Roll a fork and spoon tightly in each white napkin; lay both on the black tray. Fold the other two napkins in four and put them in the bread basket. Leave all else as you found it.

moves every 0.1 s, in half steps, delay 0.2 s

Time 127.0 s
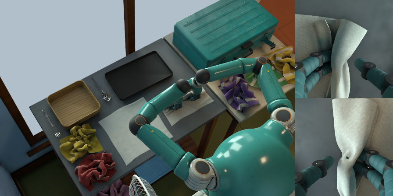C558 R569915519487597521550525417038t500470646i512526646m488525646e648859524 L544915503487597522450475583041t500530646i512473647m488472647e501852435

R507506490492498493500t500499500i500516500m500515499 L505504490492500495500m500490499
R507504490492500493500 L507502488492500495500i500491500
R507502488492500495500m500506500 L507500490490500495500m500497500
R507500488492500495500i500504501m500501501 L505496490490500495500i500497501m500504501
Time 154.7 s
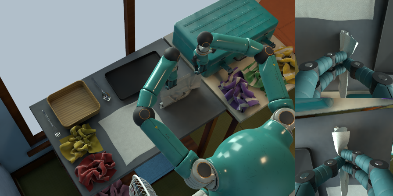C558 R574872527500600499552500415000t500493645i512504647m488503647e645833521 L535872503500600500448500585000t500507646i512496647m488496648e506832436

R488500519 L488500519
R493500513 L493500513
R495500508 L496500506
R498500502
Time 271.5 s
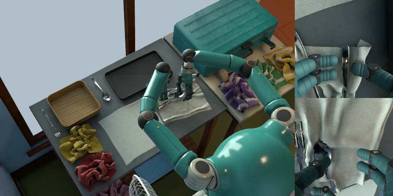C558 R559911512495591458549466420041t500470646i512529647m488528646e634861520 L529918517500600500471500596018t500519629i512483630m488483630e511856444

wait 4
L500498498
hold
hold
hold
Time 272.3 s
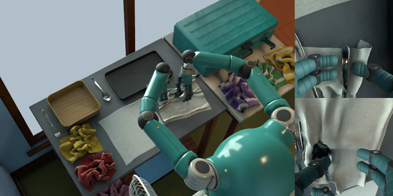C558 R559912512495591458549466420041t500470646i512529647m488528646e634862520 L529919516500600500472500596018t500519629i512483630m488483630e511857444

L500502500
L500508500
L500514500
L500514500
L500514500
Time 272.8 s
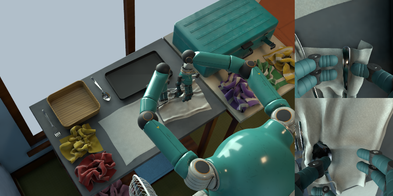C558 R559912512495591458549466420041t500470646i512529647m488528646e634862520 L529920516500600500471500596018t500519629i512483630m488483630e511857444

L500514500
L500516500t500500501m500500501
L500516500
Lt500500502i500499502m500499502
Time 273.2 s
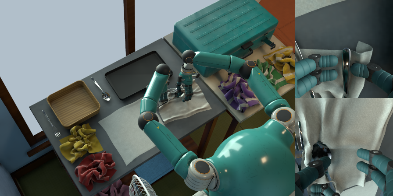C558 R559911512495591458549466420041t500470646i512529647m488528646e634862520 L529921516500600501471499596017t500518628i512484629m488484629e511858444

hold
Li500498502
Lt500501503i500498503m500499503
hold
Lm500498503
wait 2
Lt500502502
R500502502 Lt500502503
R500504502 Li500498503
R500506502 L500516498t500503503
R498506502 Li500497503
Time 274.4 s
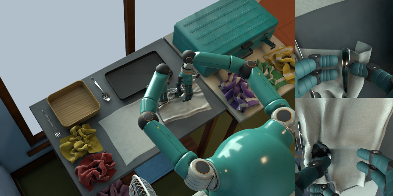C558 R559912511495591458549466420041t500470646i512529647m488528646e634862520 L529921516500600501471499596016t500517629i512484630m488483630e511858444

R498506500 Li500497502
Lm500497502
R500504502
R500506502
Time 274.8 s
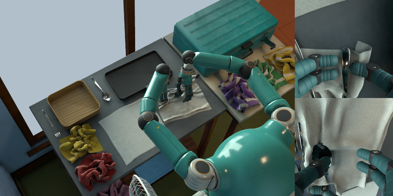C558 R559913511495591458549466420041t500470646i512529647m488528646e634862520 L529921516500600501471499596017t500517630i512484631m488484631e511858444

R500506502 Lt500504502
R500506502
hold
Li500496502
